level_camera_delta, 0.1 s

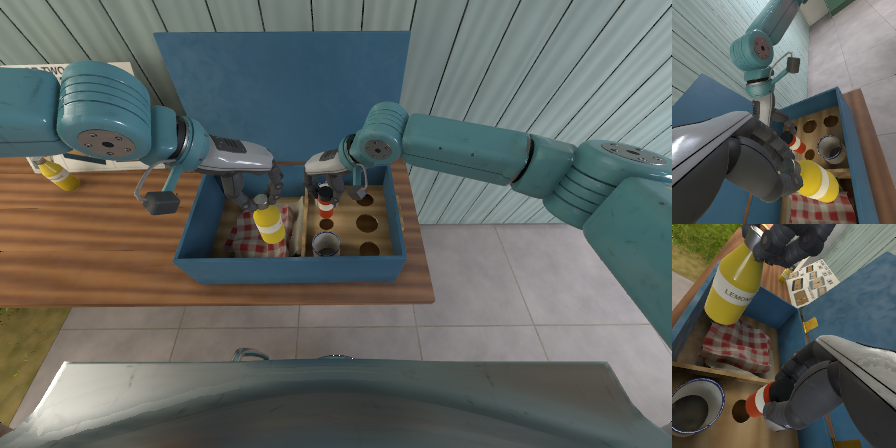R -25 450 364, 0 100 0, -87 0 49, 29, tips 15 24 125, 21 67 125, 4 68 125. L -127 348 271, -1 100 0, -82 -1 -58, 16, tips 16 -29 124, 21 -62 125, 4 -60 125. Base. Head 0 57. Camera 628, 0 84 54, 100 0 0

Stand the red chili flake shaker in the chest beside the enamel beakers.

R500516500500499500486t501512498i500493498m499496499 L500499500500500500485t501489497i499509497m500504498 E499499
